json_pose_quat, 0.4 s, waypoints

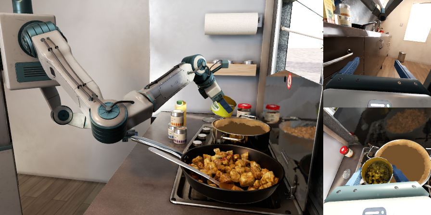R 635 -553 1093, 70 -8 -71, -42 -85 -32, 82. L 444 -65 826, -43 -90 0, -90 43 1, 104. Camera -112 -1245 1336, 53 81 -26, 83 -55 0
{"right": {"position": [0.635, -0.553, 1.093], "rotation": [0.067, -0.886, 0.263, -0.376], "gripper": 0.082}, "left": {"position": [0.444, -0.065, 0.826], "rotation": [0.600, 0.378, -0.598, 0.374], "gripper": 0.104}}

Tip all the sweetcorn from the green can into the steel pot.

{"right": {"position": [0.638, -0.557, 1.093], "rotation": [0.210, -0.869, 0.340, -0.293], "gripper": 0.072}, "left": {"rotation": [0.599, 0.377, -0.598, 0.374]}}
